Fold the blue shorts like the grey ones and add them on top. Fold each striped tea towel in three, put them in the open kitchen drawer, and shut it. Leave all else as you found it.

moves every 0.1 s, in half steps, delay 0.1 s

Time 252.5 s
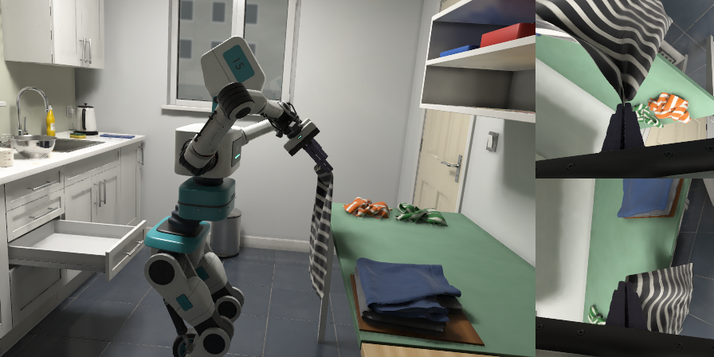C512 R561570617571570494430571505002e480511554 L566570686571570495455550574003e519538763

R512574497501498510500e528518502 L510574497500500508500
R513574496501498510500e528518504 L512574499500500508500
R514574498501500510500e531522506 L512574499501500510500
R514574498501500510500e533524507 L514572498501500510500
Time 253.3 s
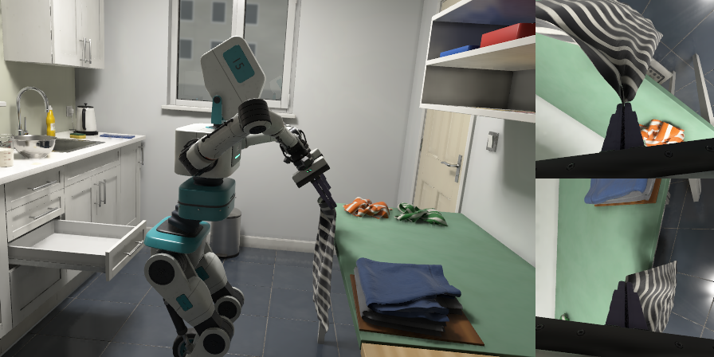C512 R567602616559580495420559505002e494521557 L572602686560580496448542574003e523552763

R522566498503500510500 L523568500501502510500
R538554495502500508500 L539554497501500510500e508520491
R555540497500500508500 L555540497500500508500e510512485
R563534496500500508500 L563532496500500506500e512512478
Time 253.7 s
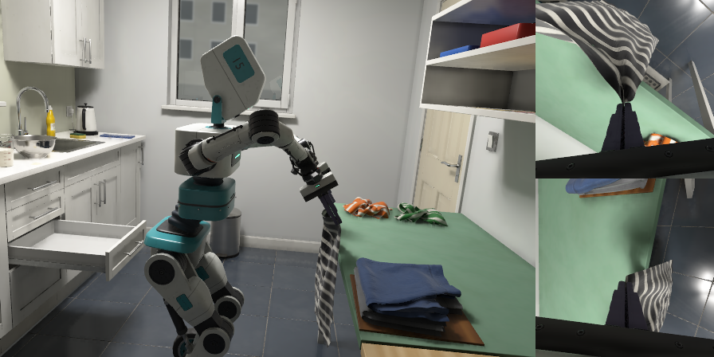C512 R575614615554584496416554506002e501527561 L580614685553585497445537575003e525557760

R562532497502500506500 L562532497500500506500e512514478
R551526496501500504500 L551526496e512510476
R539518497e518516518 L538518495501500502500
R520508498 L520508498
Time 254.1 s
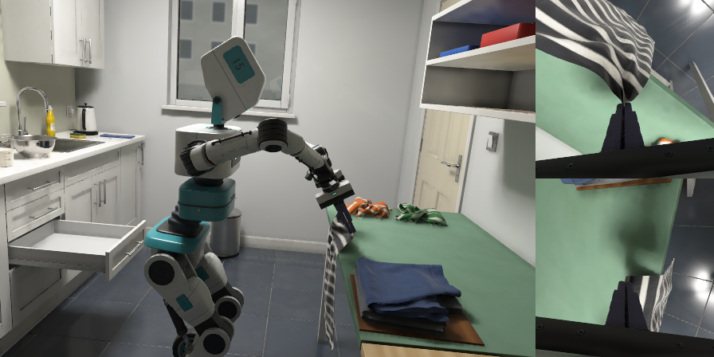C512 R587621615550587496414550506002e507533565 L591620684550586497444535575003e528559755

R506500500500500500500 L506502500
hold
hold
hold
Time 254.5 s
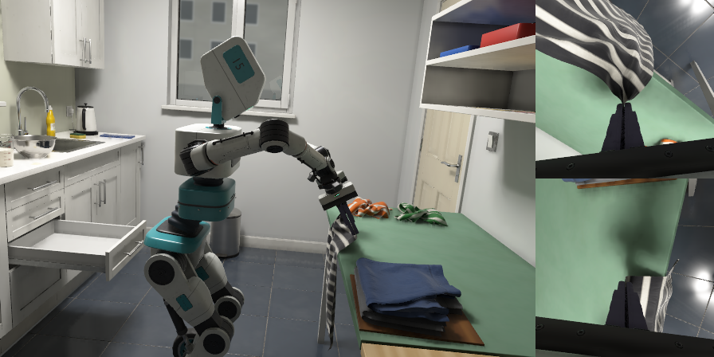C512 R587621615550586496414550506002e507533566 L592621684550586497444535575003e528559755

hold
B503500500
B512500501
B524500502
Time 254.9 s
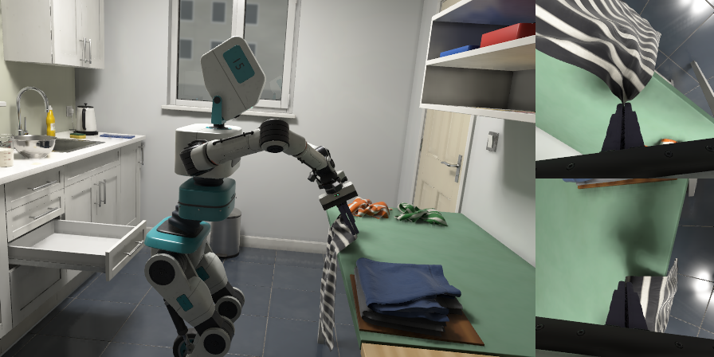C512 R589620615550586496414551506002e509533566 L594620684551586497444536575003e530559755

B536500503
B546500503
B554500504
B560500504
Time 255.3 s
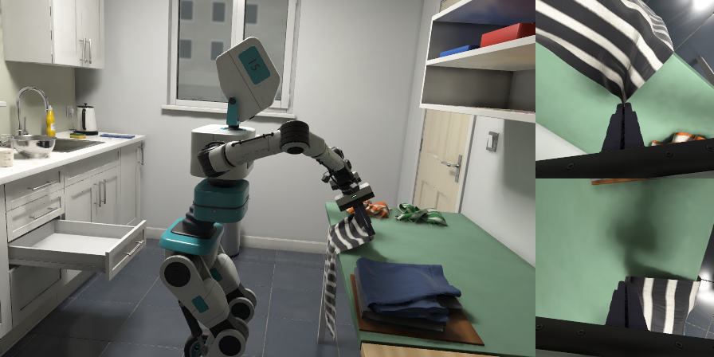C512 R608620614550586497414550505002e529533564 L613620684550586497443535574003e548559754

B564500504
B565501504
B563501505
B559500505
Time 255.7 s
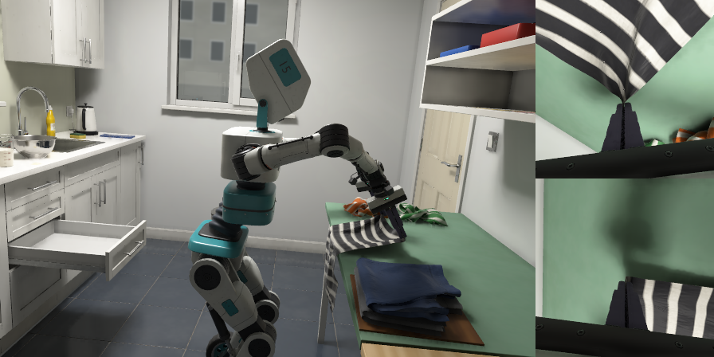C512 R637621614550587498414550504002e558533563 L641621683550587498442535573003e574559752

B554500504
B547500503
B537500502
B526500502
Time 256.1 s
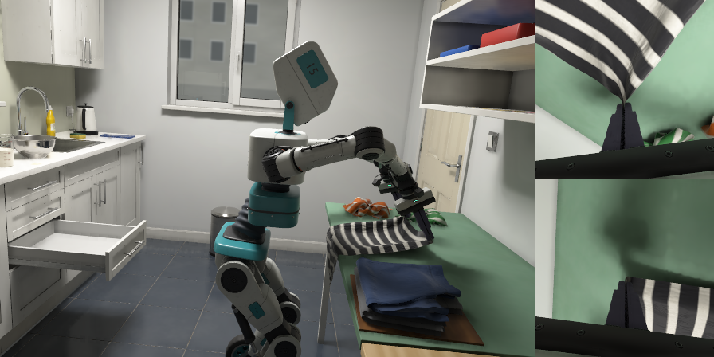C512 R659621614550587498413550503002e580533562 L661621683550587499441535573003e594559752

B514500501
hold
hold
hold
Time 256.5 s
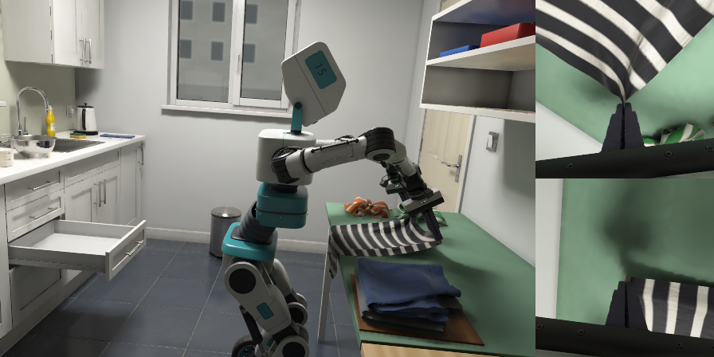C512 R662621614550586498414550503002e584533562 L664621683550586499441535573003e598559751

hold
hold
hold
hold
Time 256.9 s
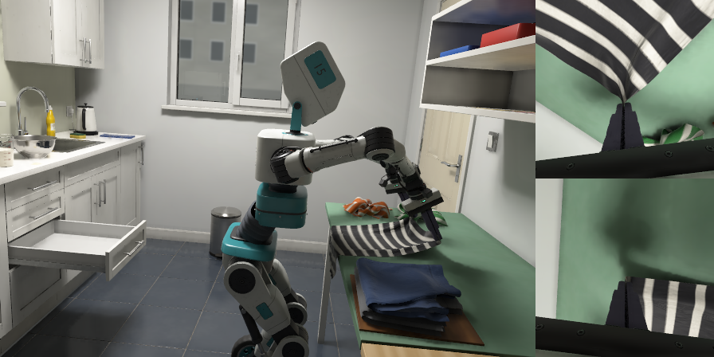C512 R662621614550586498414550503002e584533562 L664621683550586499441535573003e598559751

hold
hold
hold
hold
hold
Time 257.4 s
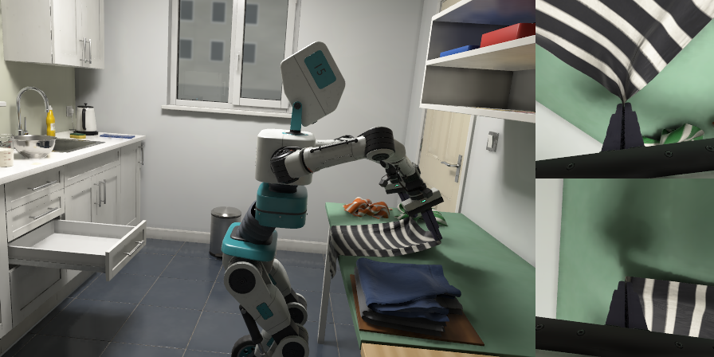C512 R662621614550586498414550503002e584533562 L665621683550586499441535573003e598559751

hold
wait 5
R512502499 L512500499
R524502497 L526502497
R536504496500502500500 L540506495500502500500
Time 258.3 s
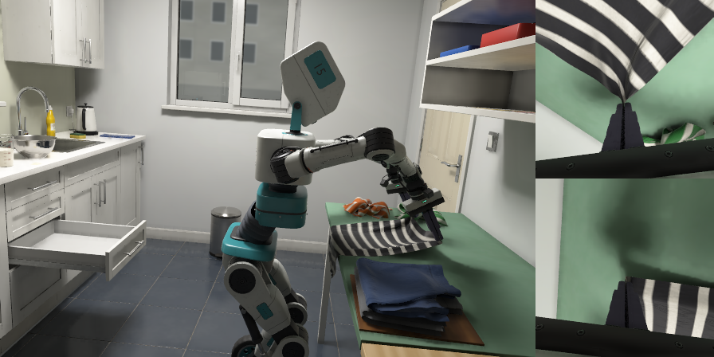C512 R665621613550587498413550503002e585534562 L667621683550587499441535573003e598559750

R544504494499502498500 L548506494499502498500
R548506492499502498500 L555504495499502496500
R550506492 L555504495
R550506492501502498500 L555504495499502498500
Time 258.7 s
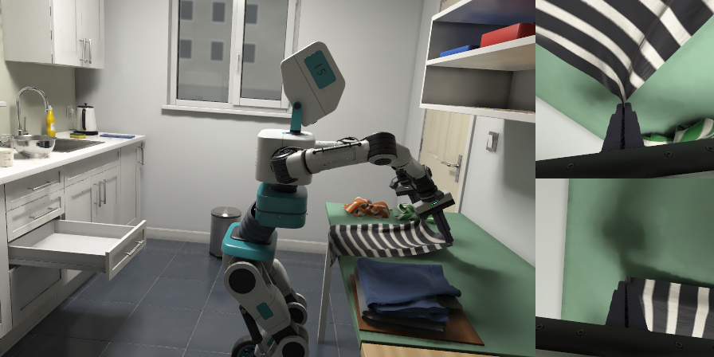C512 R675622612550586497414550504002e588538566 L678622682551586498443536573003e601561745

R548506494 L553506495499502498500
R551506496499502496500 L553508495
R553510497 L553508497501502496500
R553510497499500496500 L553510497
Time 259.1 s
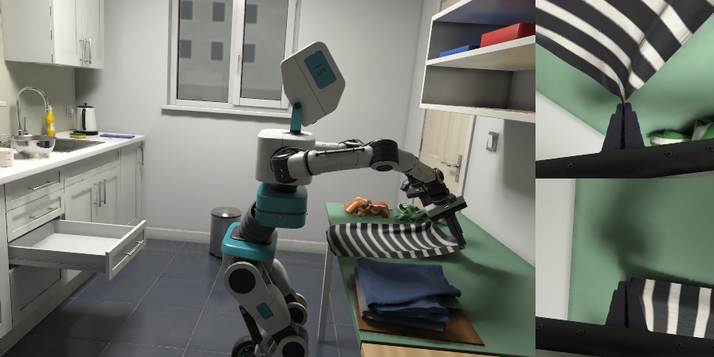C512 R686624611552586497415552505002e592544572 L690624681552585497444537574003e603563737

R553510497 L553510497499500496500
R553510495501500496500 L553510495
R553510495 L553510495501500496500
R543508496 L543508496
